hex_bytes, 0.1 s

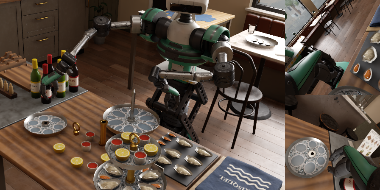R -395 926 1661, 1 100 1, -92 1 -39, 16, tips 15 31 124, 24 62 125, 7 62 125, -10 40 66, -21 39 60. L 232 918 1632, 1 100 0, -92 1 -38, 16, tips 15 -32 124, 23 -63 125, 6 -62 125, -10 -40 66, -22 -39 59. Base. Camera 1061, 4 46 88, 100 -9 0

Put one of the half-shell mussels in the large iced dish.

800800800800800800D4C800800800800800800800800800800800800800800800800800800800800800D7280080080080080080080080080080080080080080080080080A803
